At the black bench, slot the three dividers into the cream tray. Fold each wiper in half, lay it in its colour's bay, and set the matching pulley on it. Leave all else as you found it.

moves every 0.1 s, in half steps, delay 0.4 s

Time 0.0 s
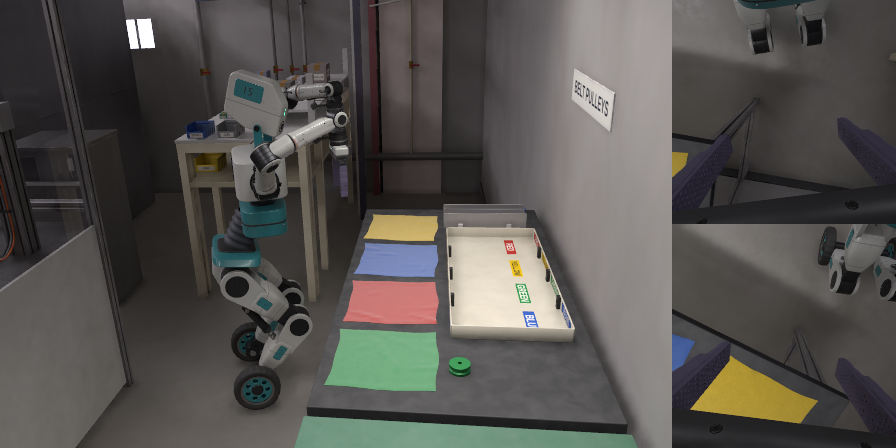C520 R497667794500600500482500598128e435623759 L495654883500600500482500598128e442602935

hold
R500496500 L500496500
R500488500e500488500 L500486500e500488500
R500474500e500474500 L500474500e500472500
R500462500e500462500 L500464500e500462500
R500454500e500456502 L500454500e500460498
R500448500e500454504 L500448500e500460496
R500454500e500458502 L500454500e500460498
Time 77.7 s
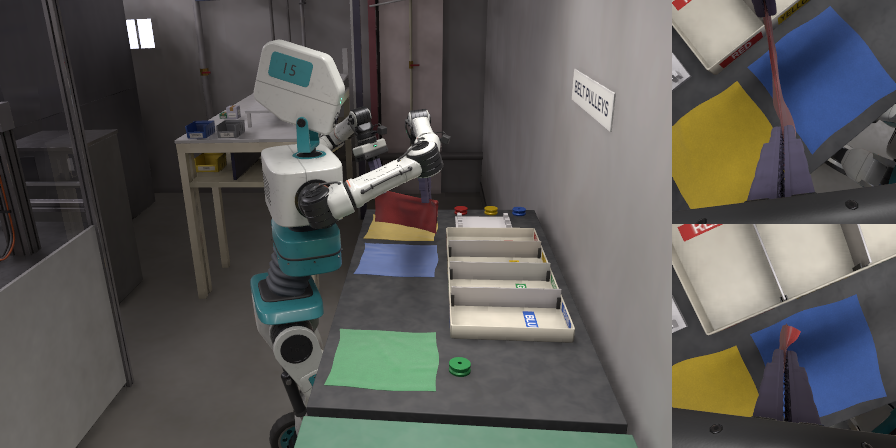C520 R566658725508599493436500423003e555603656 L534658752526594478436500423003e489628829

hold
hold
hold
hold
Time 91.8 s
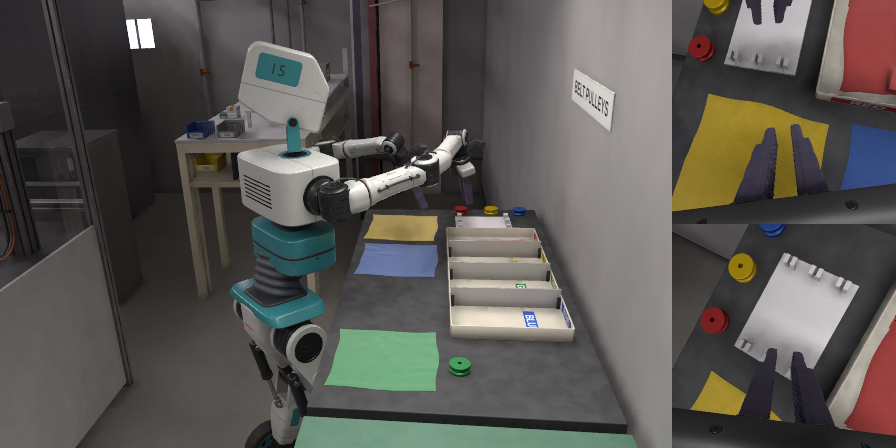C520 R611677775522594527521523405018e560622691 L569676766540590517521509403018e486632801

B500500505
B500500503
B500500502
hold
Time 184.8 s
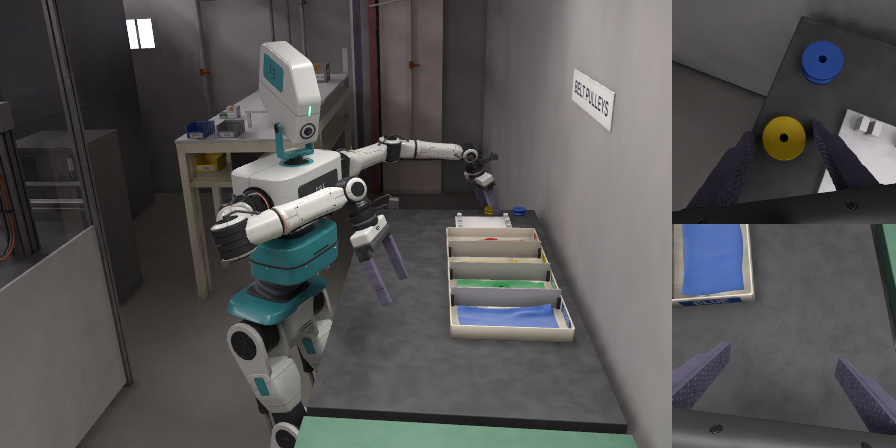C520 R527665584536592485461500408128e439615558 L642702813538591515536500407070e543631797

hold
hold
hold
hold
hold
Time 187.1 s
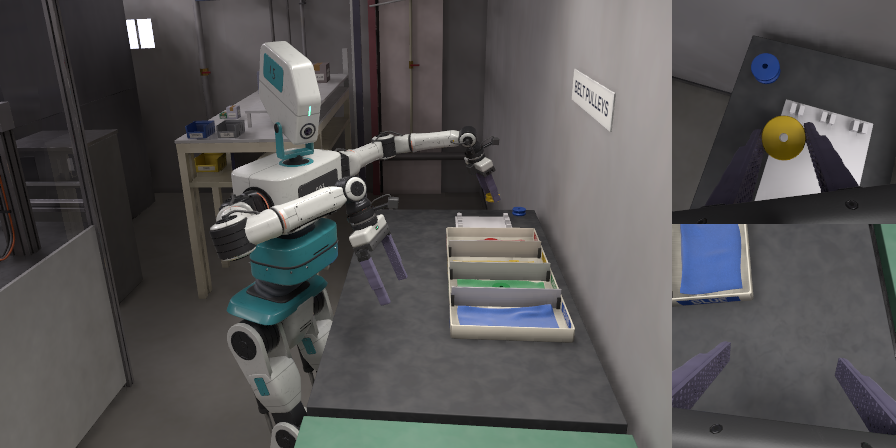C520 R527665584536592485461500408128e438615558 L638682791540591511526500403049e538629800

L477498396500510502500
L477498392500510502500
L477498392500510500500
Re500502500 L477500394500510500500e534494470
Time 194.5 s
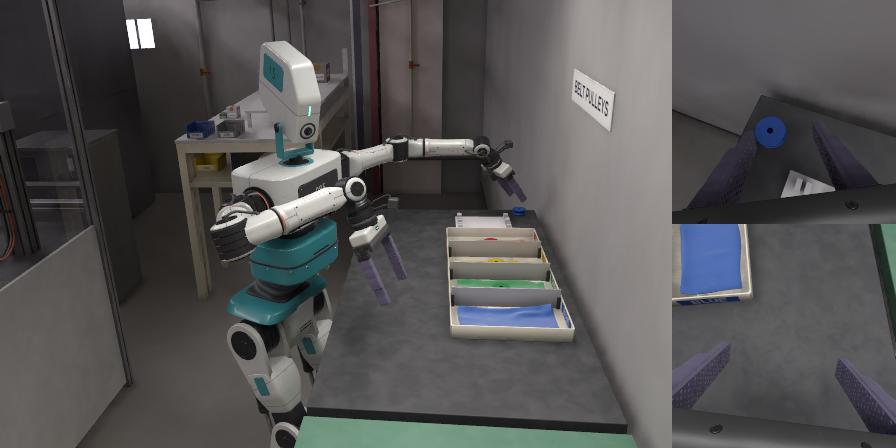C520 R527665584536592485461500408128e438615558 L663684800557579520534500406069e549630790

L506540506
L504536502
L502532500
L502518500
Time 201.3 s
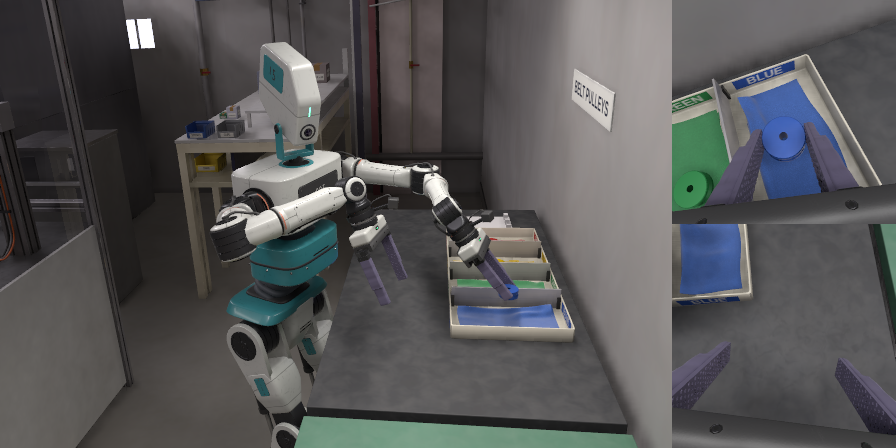C520 R527665584536592485461500408128e438615558 L604684606558578476462500408049e561630698

L500538500
L500530500
L500520500
L500508500
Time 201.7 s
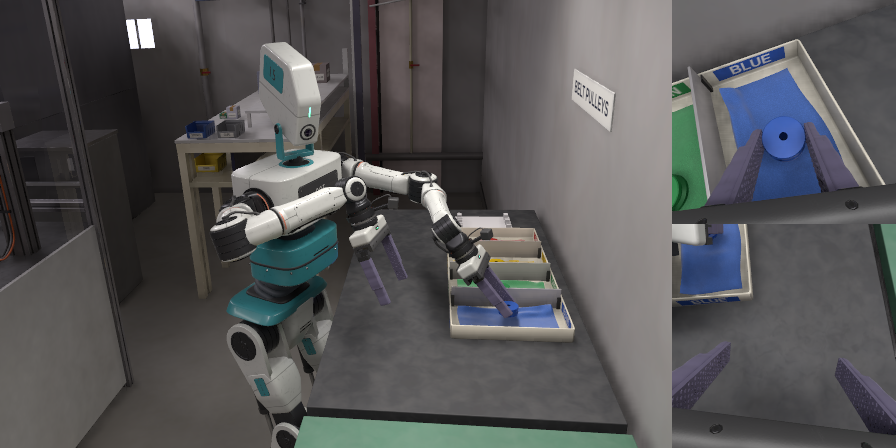C520 R527665584536592485461500408128e438615558 L604694603558578476461500408049e559636695

hold
hold
hold
L500500500500500500517
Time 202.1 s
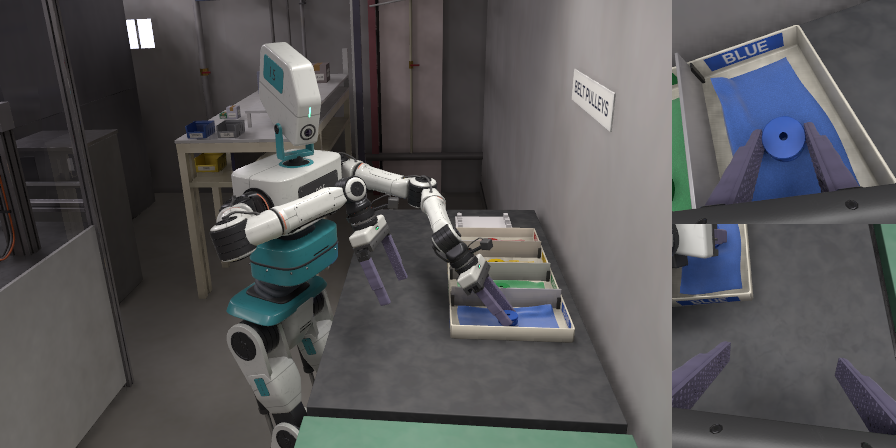C520 R527665584536592485461500408128e438615558 L604700603558578476461500408049e559639694

hold
hold
hold
hold
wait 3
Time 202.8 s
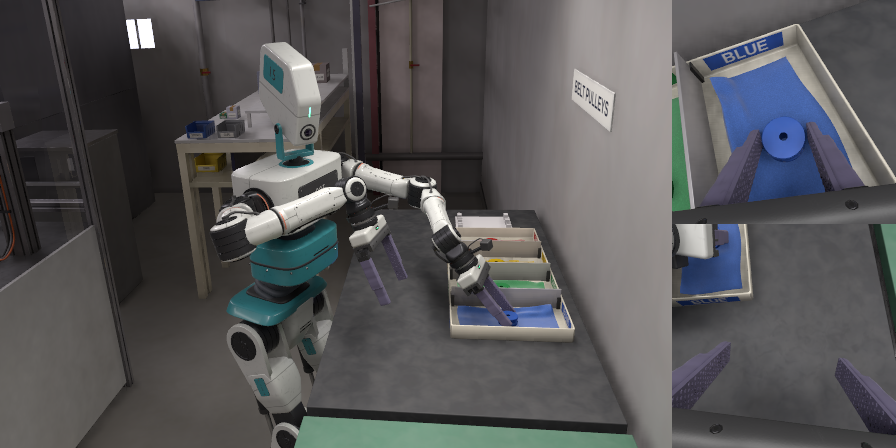C520 R527665584536592485461500408128e438615558 L604700603558577476461500408065e558639694

L498480502
L496458502e506468506
L496444502e506462506
L494442504e504470502
L489436509
L487432517500498502509
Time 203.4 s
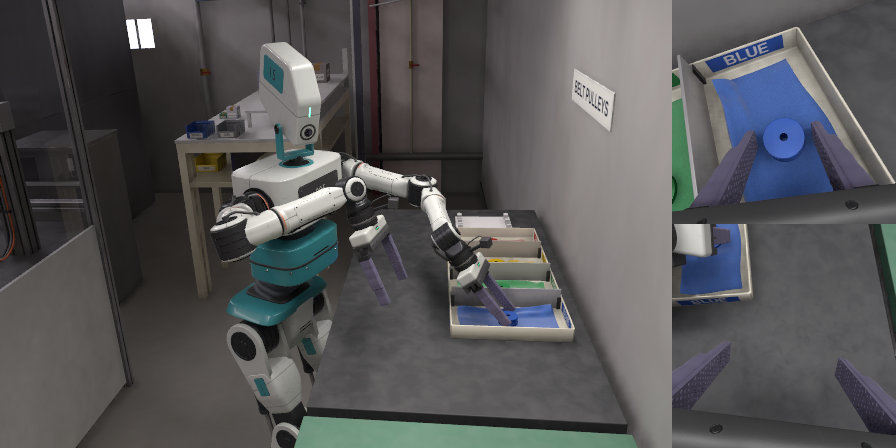C520 R527665584536592485461500408128e438615558 L603697603558577475461500408066e559639695

L486436529502496504500
L487440539503492508518
L489444551503490508500
L486446561503490508509
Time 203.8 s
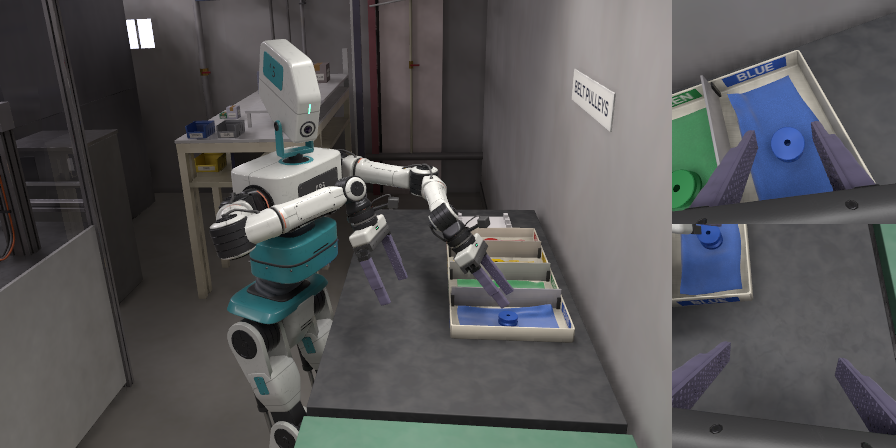C520 R527665584536592485461500408128e438614558 L601683605558577475461500408066e560631696

L487450571503490510500
L489450575503490510509
L491454580503488510500
L489456581503488510509
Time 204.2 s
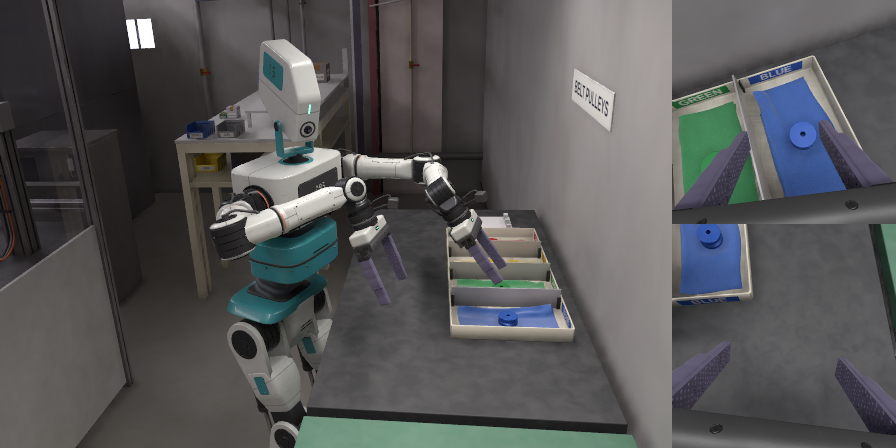C520 R527665584536592485461500408128e438614558 L598670615556581480466500406092e563624702

L489458581503490510500
L491462578503490510509
L491464572503488510500e501472544
L492466564505490508508e495458544
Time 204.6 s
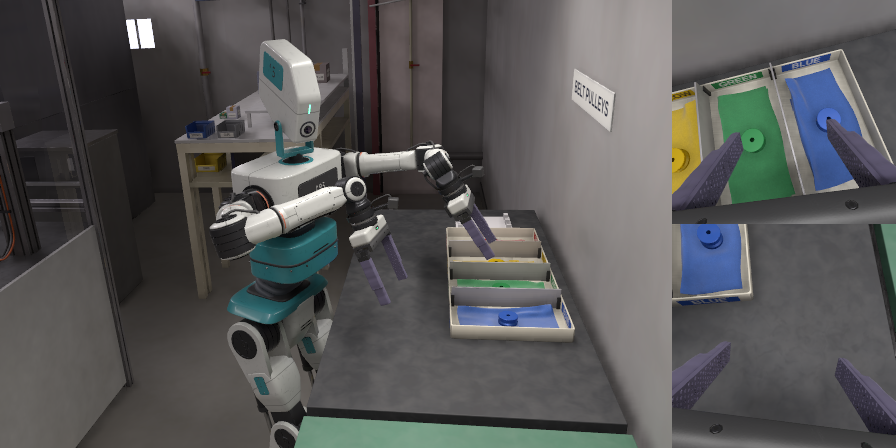C520 R527665584536592485461500408128e438614558 L596659631551585485474499404110e567618713

L493468554503492508500e493458542
L493474544502494506500e494466536
L496486526502496504500e495478520
hold
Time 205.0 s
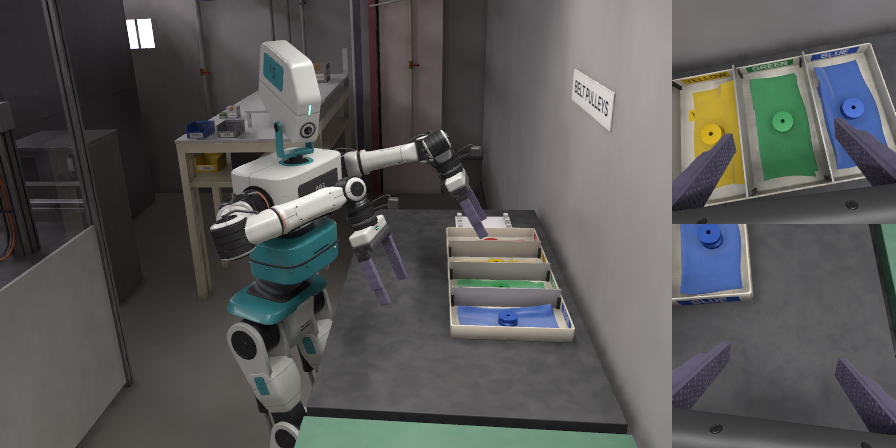C520 R527665584536592485461500408128e438615558 L594651648546588490481499402127e569614725

hold
hold
hold
hold
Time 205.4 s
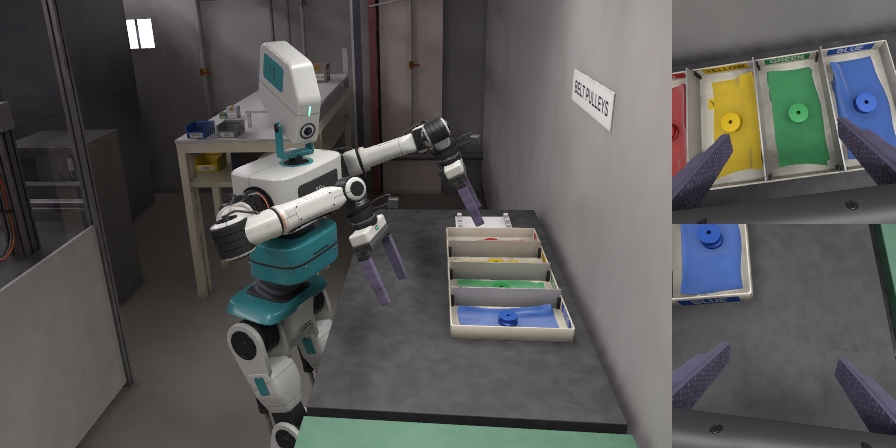C520 R527665584536592485461500408128e438615558 L593646655543590493485500401128e568606732

hold
hold
hold
hold
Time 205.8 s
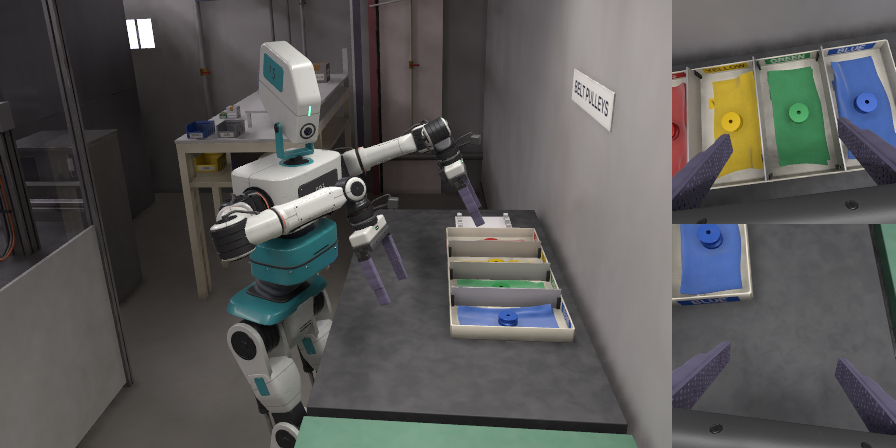C520 R527665584536592485461500408128e438615558 L593646655543590493485500401128e568606732

hold
hold
hold
hold
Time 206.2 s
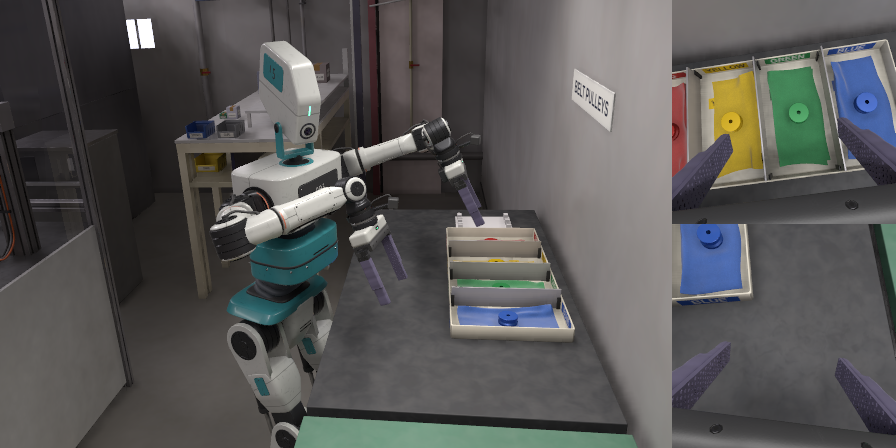C520 R527665584536592485461500408128e438615558 L593646655543590493485500401128e568606732

done
